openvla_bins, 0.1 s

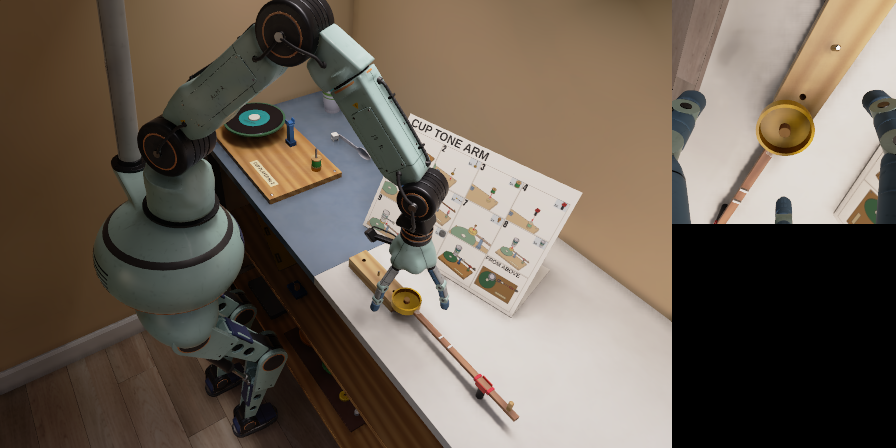R 147 135 1057, -2 75 67, 84 -35 42, 142, tips 0 -82 146, 71 41 147, -71 40 147. Base. Camera 1716, 3 -73 -69

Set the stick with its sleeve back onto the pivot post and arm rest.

129 128 127 128 128 128 255 128 133 129 124 125 128 132 126 128 128 128 128
